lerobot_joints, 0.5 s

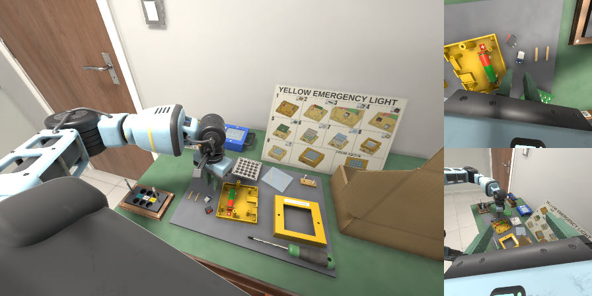R joints 80 57 -14 126 -71 72 -20, 376 -186 1349, 41 84 -35, 88 -25 41, 110. L joints 93 49 -87 110 -97 89 -127, 430 229 951, -5 1 -100, 14 99 0, 24. Torso joints 485. Base. Camera 130 39 1416, 67 35 -66, 46 -89 0
{"right_j1.pos": 80.5, "right_j2.pos": 57.3, "right_j3.pos": -14.0, "right_j4.pos": 126.3, "right_j5.pos": -71.2, "right_j6.pos": 71.8, "right_j7.pos": -20.2, "right_grip.pos": 100, "left_j1.pos": 93.0, "left_j2.pos": 48.6, "left_j3.pos": -86.6, "left_j4.pos": 110.1, "left_j5.pos": -97.3, "left_j6.pos": 89.3, "left_j7.pos": -126.8, "left_grip.pos": 21, "t1.pos": 485.2, "forward.pos": 0.0, "left.pos": 0.0, "turn_left.pos": 0.0}

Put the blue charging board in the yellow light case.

{"right_j1.pos": 80.5, "right_j2.pos": 57.3, "right_j3.pos": -14.0, "right_j4.pos": 126.3, "right_j5.pos": -71.2, "right_j6.pos": 71.8, "right_j7.pos": -20.2, "right_grip.pos": 100, "left_j1.pos": 91.1, "left_j2.pos": 50.6, "left_j3.pos": -87.4, "left_j4.pos": 113.7, "left_j5.pos": -99.2, "left_j6.pos": 87.8, "left_j7.pos": -124.2, "left_grip.pos": 19, "t1.pos": 485.2, "forward.pos": 0.0, "left.pos": 0.1, "turn_left.pos": 0.0}
